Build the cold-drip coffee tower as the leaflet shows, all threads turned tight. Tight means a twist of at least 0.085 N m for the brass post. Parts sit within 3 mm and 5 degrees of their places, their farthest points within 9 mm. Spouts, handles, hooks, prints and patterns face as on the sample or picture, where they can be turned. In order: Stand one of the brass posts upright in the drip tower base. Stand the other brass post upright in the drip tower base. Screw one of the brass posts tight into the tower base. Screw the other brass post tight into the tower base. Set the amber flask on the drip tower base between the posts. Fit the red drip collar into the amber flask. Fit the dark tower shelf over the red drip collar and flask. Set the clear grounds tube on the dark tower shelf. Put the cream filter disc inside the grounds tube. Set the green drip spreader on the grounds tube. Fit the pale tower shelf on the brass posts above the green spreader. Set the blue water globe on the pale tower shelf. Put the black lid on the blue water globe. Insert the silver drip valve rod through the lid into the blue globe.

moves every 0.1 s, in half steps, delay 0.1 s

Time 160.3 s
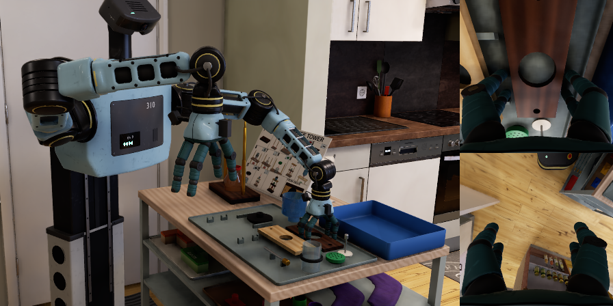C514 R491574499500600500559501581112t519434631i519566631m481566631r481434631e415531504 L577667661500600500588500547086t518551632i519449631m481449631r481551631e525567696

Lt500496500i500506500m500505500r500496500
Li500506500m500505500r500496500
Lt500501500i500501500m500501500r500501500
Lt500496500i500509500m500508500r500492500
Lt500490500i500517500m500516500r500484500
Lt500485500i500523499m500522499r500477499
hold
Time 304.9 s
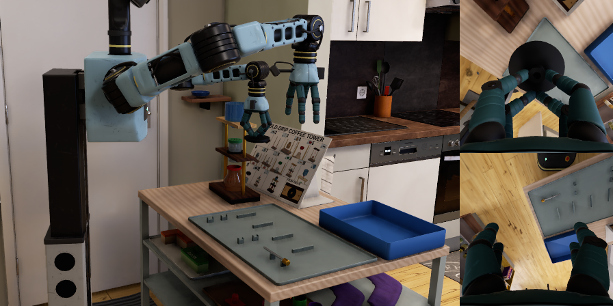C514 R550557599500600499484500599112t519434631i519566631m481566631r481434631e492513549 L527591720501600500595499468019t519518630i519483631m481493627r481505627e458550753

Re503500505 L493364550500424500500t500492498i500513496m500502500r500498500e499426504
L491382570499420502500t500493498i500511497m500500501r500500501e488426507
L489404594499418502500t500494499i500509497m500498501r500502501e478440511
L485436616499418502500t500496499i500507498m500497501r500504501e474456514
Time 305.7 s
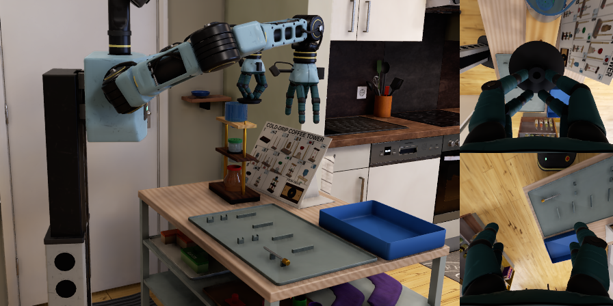C514 R549557600500600499484501599112t519434631i519566631m481566631r481434631e492513549 L524564751500600499584500554021t519519631i519482631m481487630r481511629e452533757

L487500610502446501500t500497499i500506498
L489500588502456499500i500504499
L490500566502466499500t500497499m500499500r500501500
L494500544502478499500t500498499i500503499m500498500
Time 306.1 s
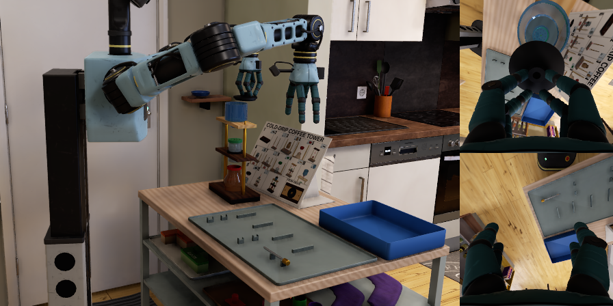C514 R550557600500600499484501599112t519434631i519566631m481566631r481434631e492513549 L522564769500600499564501577021t519519631i519482631m481486630r481512630e450533757

L496500522502488501500
Lt500497499i500505498m500501500
L498498499t500494499i500509497m500505499r500495499
Lt500491497i500514495m500510496r500490496
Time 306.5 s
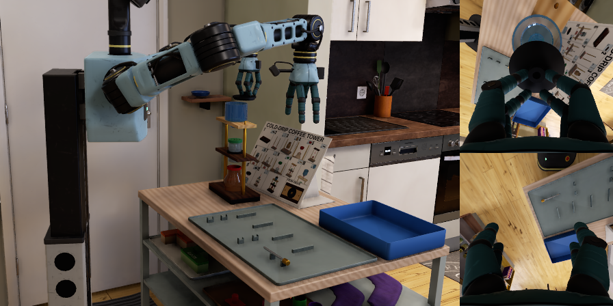C514 R550557600500600499484501599112t519434631i519566631m481566631r481434631e492513549 L522564773500600500558500581021t519519631i519482631m481485630r481513630e450533757

Lt500491497i500514495m500509496
Lt500494498i500511496m500503499r500497499
L497498497t500496499i500508497m500497501r500503501
L497498495t500497499i500506498m500496502r500505502
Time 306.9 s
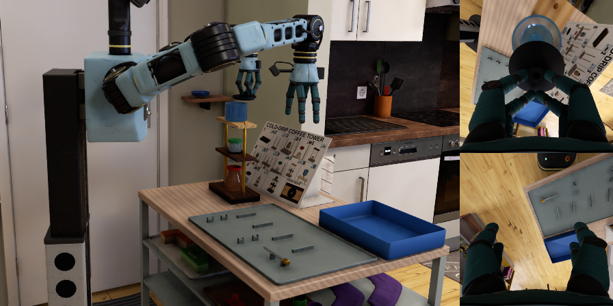C514 R549557600500600499484501599112t519434631i519566631m481566631r481434631e492513549 L522564773500600500558500581020t519518631i519482631m481491628r481506628e450533757

L495498495t500498500i500505499m500495502r500505502
Li500504499m500495502r500505502
hold
Lt500498499i500503499m500497501r500503501
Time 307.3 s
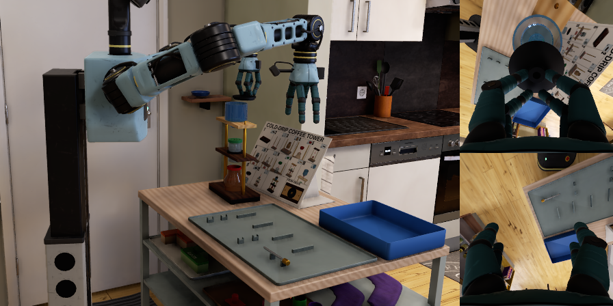C514 R550557600500600499484501599112t519434631i519566631m481566631r481434631e492513549 L522564773500600500558500581021t519519631i519482631m481486630r481512630e450533757

hold
Lm500498500
L496498499501500498500t500497499i500505498m500501499r500499499
L481500509498500493500t500495498i500509497m500505498r500495498
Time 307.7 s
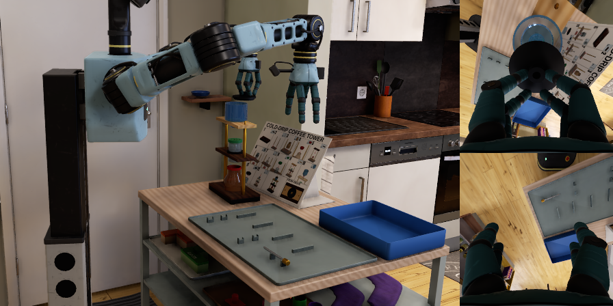C514 R550557600500600499484501599112t519434631i519566631m481566631r481434631e492513549 L522564773500600500558500581021t519519631i519481631m481484630r481513630e450533757

L468502520492500490500t500493498i500511496m500508497r500493497
L460506526491500487500t500491497i500514495m500509496r500491496
L460508524492500490500m500507497
L472512517t500492498i500513496m500503499r500497499
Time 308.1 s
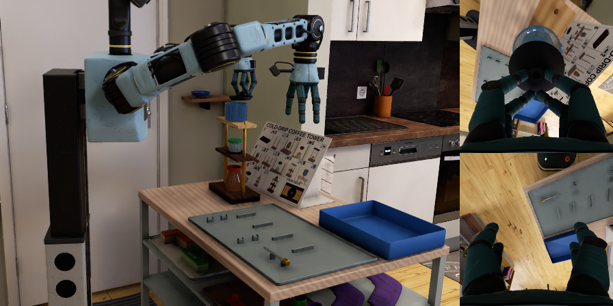C514 R549557600500600499484500599112t519434631i519566631m481566631r481434631e492513549 L517565776505600497558500581019t519518630i519482631m481492627r481506627e445534760

L483512510497500497500t500494499i500511497m500500501r500500501
L489514503t500495499i500510497m500498501r500501501
L491512502t500496499i500508498m500497502r500503502
L492512500501500502500t500496499i500506498m500496502r500504502
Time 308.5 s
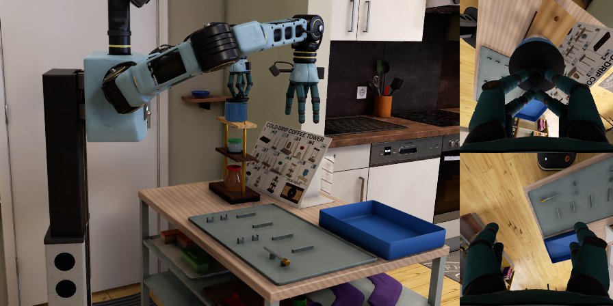C514 R550557600500600499484501599112t519434631i519566631m481566631r481434631e492513550 L515567779508600495558500581020t519519631i519482631m481491628r481507628e440536762

L492510500503500503500t500497499i500505498m500495501r500505501
L494508498506500508500t500498499i500504498m500496501r500504501
L499506496508500508500i500503499m500496501r500504501
L502506494508500510500t500498500
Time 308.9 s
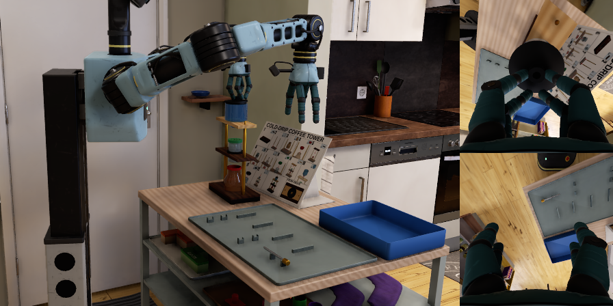C514 R549557600500600499484501599112t519434631i519566631m481566631r481434631e492513549 L514569779505600497558500581021t519519631i519482631m481486630r481511630e439536762

L502508492506500508500t500495499i500508498m500503499r500498499
Lt500492498i500512496m500507497r500493497
Lt500493498i500511497m500506498r500494498
Lt500495499i500508498m500501500r500498500
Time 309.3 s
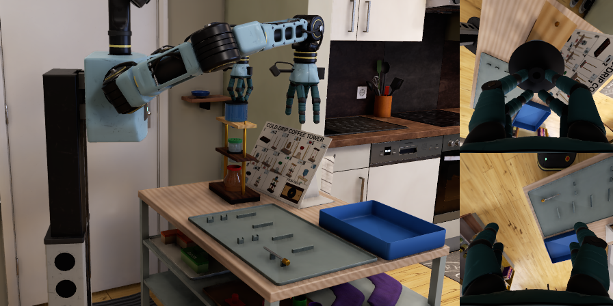C514 R550557600500600499484501599112t519434631i519566631m481566631r481434631e492513549 L514571779501600500558500581020t519518631i519482631m481489629r481509628e442536761

Lt500497499i500506498m500497501r500503501
Lt500498499i500505498m500496501r500504501
Li500504498m500496501r500504501
Li499503499m500496501r500504501
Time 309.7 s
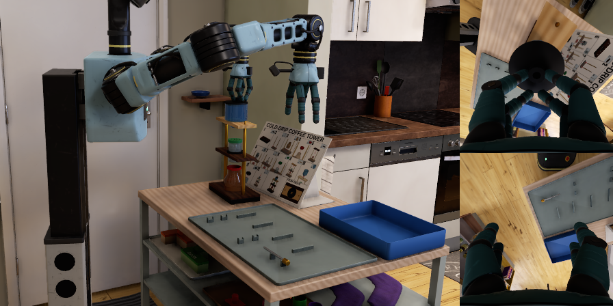C514 R549557600500600499484501599112t519434631i519566631m481566631r481434631e492513549 L514571779501600500558500581021t519519631i519482631m481487629r481511629e442536761

Lt500498500i500502500m500498501r500502501
Lt500499500i500501500m500501500r500499500
Lt500501500i500499500m500501499r500499499
Lt500504500i500497500m500499500r500502500
Lt500506500i500495500m500496500r500505500
Li500495500m500492501r500510501
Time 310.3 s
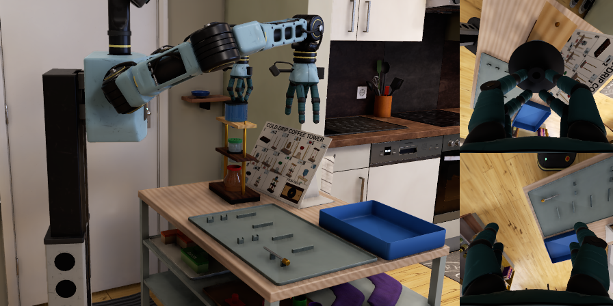C514 R549557600500600499484501599112t519434631i519566631m481566631r481434631e492513549 L514571779501600500558500581024t519520631i519480631m481486629r481512629e442536761

Lm500492501r500510501
L499498498m500493501
Lr500505501
hold
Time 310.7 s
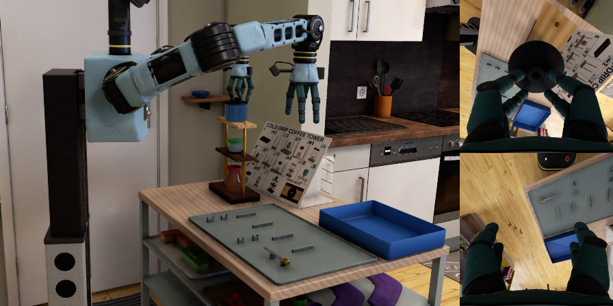C514 R550557600500600499484501599112t519434631i519566631m481566631r481434631e492513549 L514571779501600500558500581034t519525631i519475631m481478630r481522630e442536761

hold
hold
L497494497
L497474497
L497454495
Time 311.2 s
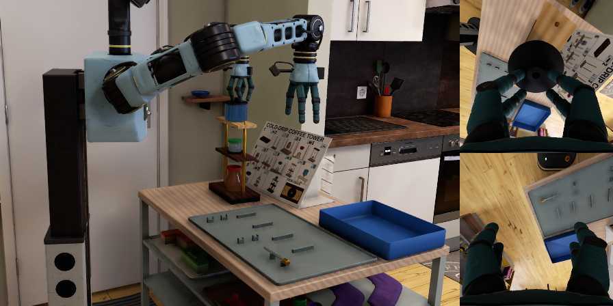C514 R550557600500600499484501599112t519434631i519566631m481566631r481434631e492513549 L514570779501600500558500581034t519525631i519475631m481476631r481525631e442536761

L498444483
L500448463
L502464430
L506486400
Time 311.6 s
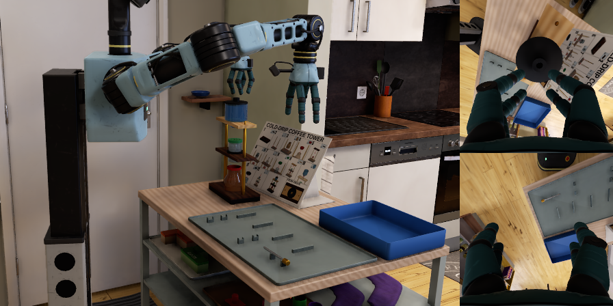C514 R549557600500600499484501599112t519434631i519566631m481566631r481434631e492513549 L514562775501600500558500581034t519525631i519475631m481476631r481525631e443534761

L506506377
L507524367
L507540367499500502500e514508495
L507554374e516508494
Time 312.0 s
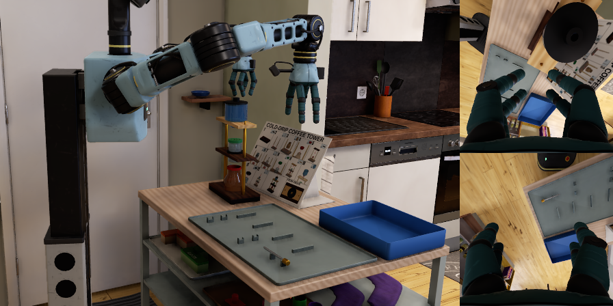C514 R549557600500600499484501599112t519434631i519566631m481566631r481434631e492513549 L516563756501600501558499581034t519525631i519475631m481476631r481525631e443535761

L506566388
L503570405
L503562428
L502550449
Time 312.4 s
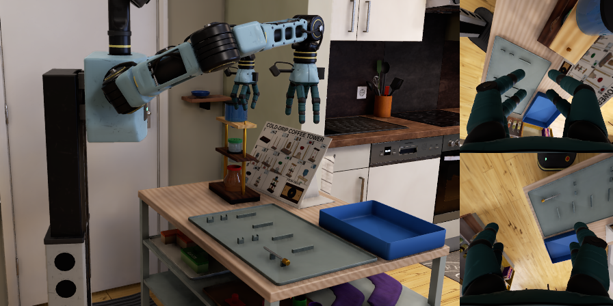C514 R550557599500600499484501599112t519434631i519566631m481566631r481434631e492513549 L518574739500600501558499581034t519525631i519475631m481476631r481525631e446536760

L500530471
hold
hold
hold
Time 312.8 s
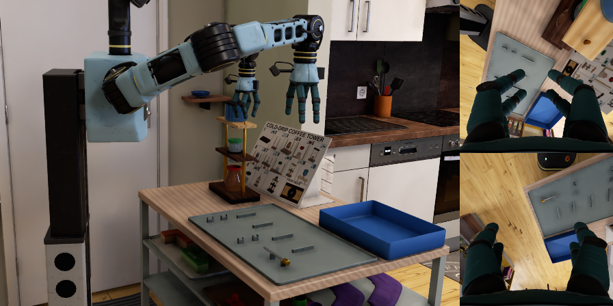C514 R550557600500600499484501599112t519434631i519566631m481566631r481434631e492513549 L518579734500600501558500581034t519525631i519475631m481476631r481525631e447538759

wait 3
L498500499
hold
hold
L498498499 B500497502
B502490507
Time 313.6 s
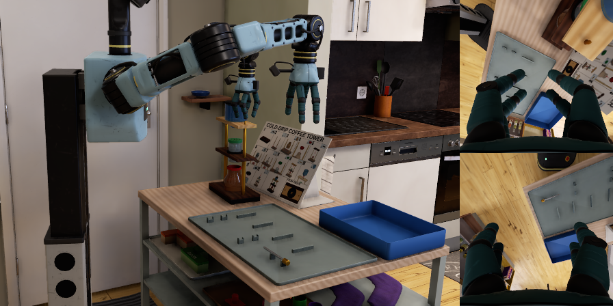C514 R550557600500600499484501599112t519434631i519566631m481566631r481434631e492513549 L518579734500600500558500581034t519525631i519475631m481476631r481525631e447538759

B505479514
B507468522
B509457530
B512449536
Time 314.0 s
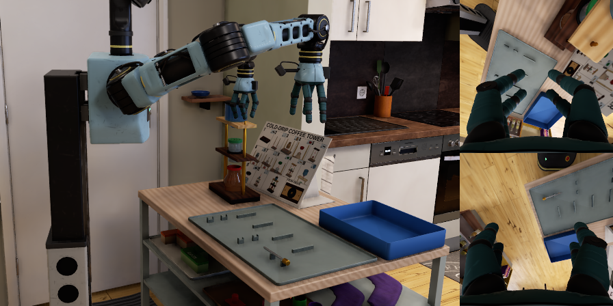C514 R554556598500600499480501598112t519434631i519566631m481566631r481434631e498513545 L517579731500600500554500584034t519525631i519475631m481476631r481525631e446538753

B514443540
B515439543
B515436545
B515436545
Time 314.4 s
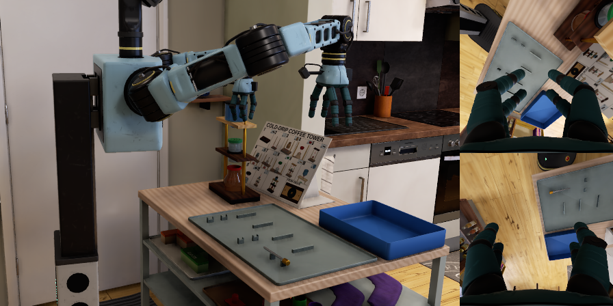C514 R568557591500600500468500595112t519434631i519566631m481566631r481434631e517513534 L515579719500600500544500590034t519525631i519475631m481476631r481525631e442538735

B515438543
B514442541
B512448537
B510456531
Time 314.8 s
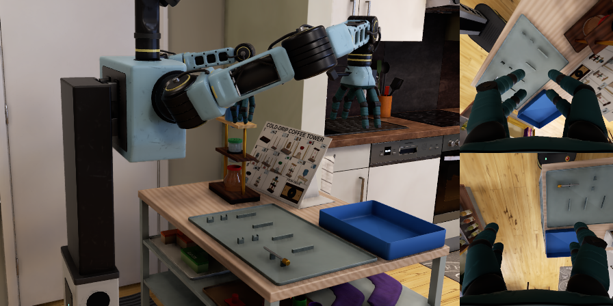C514 R583557587500600500457500590112t519434631i519566631m481566631r481434631e540513524 L515579707500600500532500595034t519525631i519475631m481476631r481525631e439538714

B508466524
B505476517
B502488509
hold
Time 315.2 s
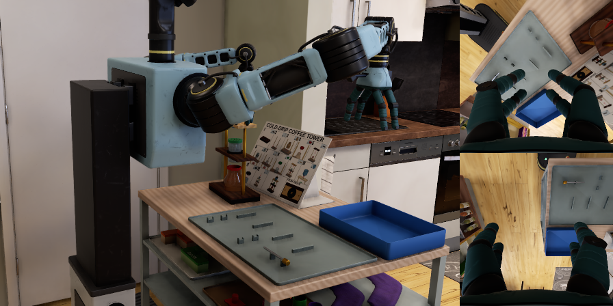C514 R591557586500600500451500587112t519434631i519566631m481566631r481434631e554513520 L515579701500600500526500596034t519525631i519475631m481476631r481525631e439538701

hold
hold
hold
hold
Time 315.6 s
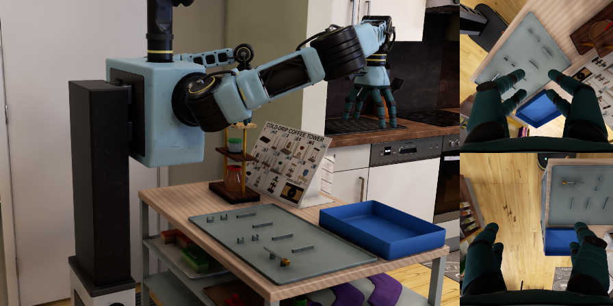C514 R590556587500600499451501587112t519434631i519566631m481566631r481434631e554513519 L514579702500600500526500596034t519525631i519475631m481476631r481525631e439538701

hold
hold
hold
hold
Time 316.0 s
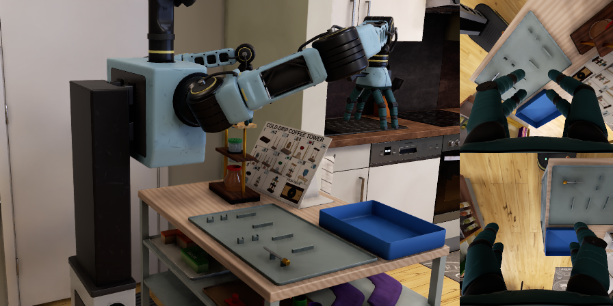C514 R591557586500600500451500587112t519434631i519566631m481566631r481434631e554513519 L515579701500600500526500596034t519525631i519475631m481476631r481525631e439538701

hold
hold
hold
hold
R497506497e501508504 L499504498e504506499
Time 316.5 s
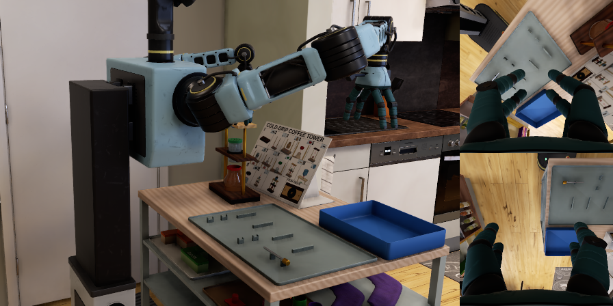C514 R591557586500600499451501587112t519434631i519566631m481566631r481434631e554513519 L515579701500600500526500596034t519525631i519475631m481476631r481525631e439538701

R497514497e501518504 L497514497e504516499
R499528498e501530504 L496528499e504530499
R499540498e501542504 L498542499e504542499
R499554498e501552504 L498554499e504552499
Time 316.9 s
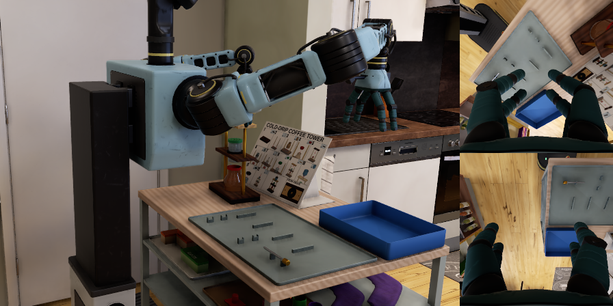C514 R591559586500600499451501587112t519434631i519566631m481566631r481434631e554515519 L515581701500600500526500596034t519525631i519475631m481476631r481525631e439540701

R499566498e503562503 L499564498e504560501
R499566498e503562503 L499564498e502560501
R499562498e503560503 L499562498e502560501
R496554499e501556504 L499554498e504556499
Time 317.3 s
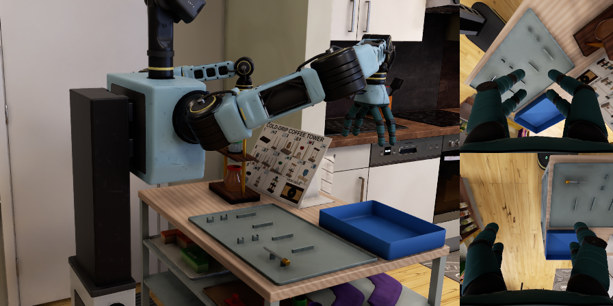C514 R591569586500600499451501587112t519434631i519566631m481566631r481434631e554525519 L515591701500600500526500596034t519525631i519475631m481476631r481525631e439550701

R496556499e501556504 L499556498e504556499
R496552499e501556504 L499552498e504556499
R499554498e501556504 L499554498e504556499
R499554498e501556504 L499554498e504556499
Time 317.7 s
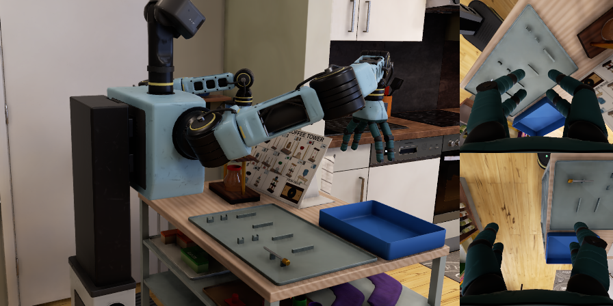C514 R591579586500600499451501587112t519434631i519566631m481566631r481434631e554534519 L515601701500600500526500596034t519525631i519475631m481476631r481525631e439559701

R499556498e501558504 L499556498e502556499
R499556498e501558504 L499556498e504558499
R499554498e501558504 L499554498e504558499
R499556498e501558504 L498556499e504558501
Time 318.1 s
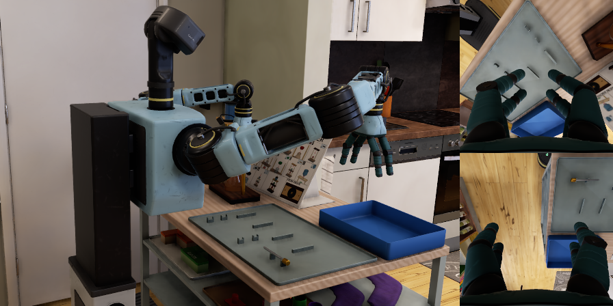C514 R591588586500600499451501587112t519434631i519566631m481566631r481434631e554543519 L515610701500600500526500596034t519525631i519475631m481476631r481525631e439568701

R499556498e501558502 L496556499e502558501
R499554498e501556502 L496554499e502556501
R497550497e501554504 L499550498e504552499
R497552497e501554504 L499552498e504554499
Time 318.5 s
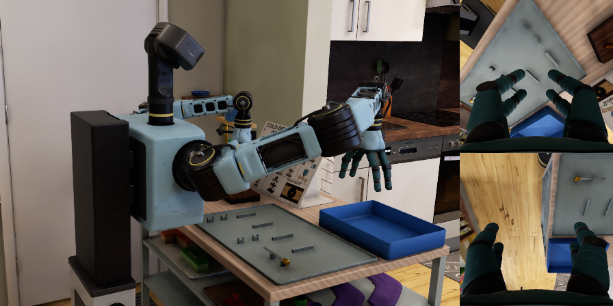C514 R591597586500600500451500587112t519434631i519566631m481566631r481434631e555553519 L515620701500600500526500596034t519525631i519475631m481476631r481525631e439578701

R498552499e501556504 L499552498e504554499
R498548499e500554506 L499548498e504554499
R498538499e500548506 L499538498e506550500
R499526498e498534506 L499524498e506536500
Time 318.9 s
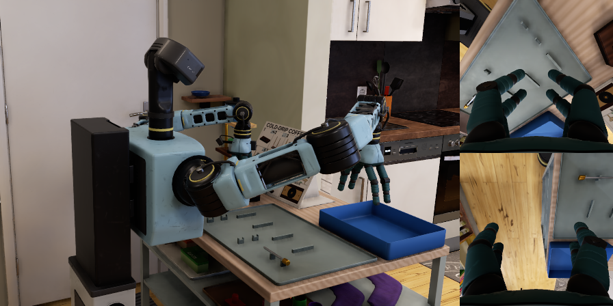C514 R591606586500600500451500587112t519434631i519566631m481566631r481434631e554562519 L515628701500600500526500596034t519525631i519475631m481476631r481525631e439587701

hold
hold
hold
hold
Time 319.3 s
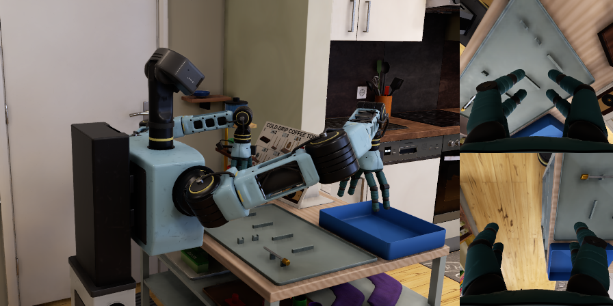C514 R591609586500600499451501587112t519434631i519566631m481566631r481434631e554566520 L515631701500600500526500596034t519525631i519475631m481476631r481525631e439591701

L504504485500518500500t500499500i500502500r500499500
L508508469500538500500t500495499i500507498m500506499r500493498
L512510458500554500500t500495500i500504500m500504501r500496500
L514510450500562500500t500496499i500507499m500506499r500494499
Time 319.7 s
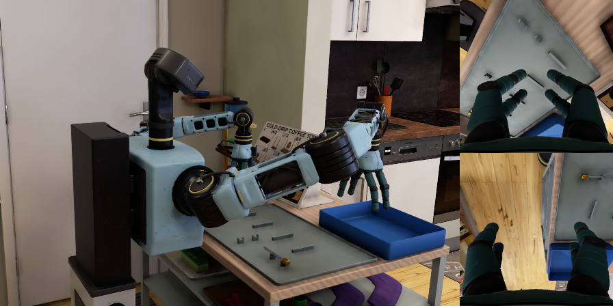C514 R591609586500600499451501587112t519434631i519566631m481566631r481434631e554566520 L516632699500600500538500593028t519522631i519478631m481478630r481522630e440591701

L518512443500572500500t500501500i500499500m500499500r500501500
L520514433500584500500t500500501i500499500m500499500r500501500
L522516427500592500500t500500501m500499501r500501501
L523516423500596500500t500499500
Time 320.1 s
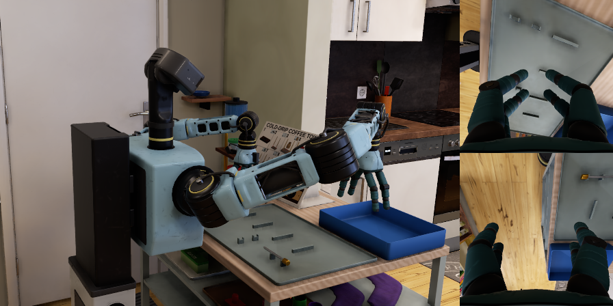C514 R591609586500600499451501587112t519434631i519566631m481566631r481434631e554566520 L519634689500600501573500569025t519521631i519480631m481479631r481520630e443592700

L523516423498598499500
L523516423498598499500e540498490
L522516425498598499500e544500489
L522514425500596500500
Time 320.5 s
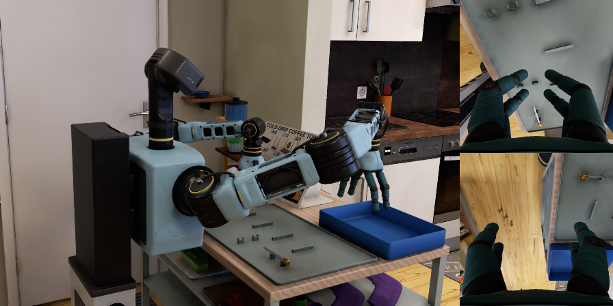C514 R591609586500600499451501587112t519434631i519566631m481566631r481434631e554566520 L523637677500600500598500519024t519520631i519480631m481479631r481520631e450593699

L523516423500596500500
L523516423501596498500
L523516423499598498500
L522516425498598499500
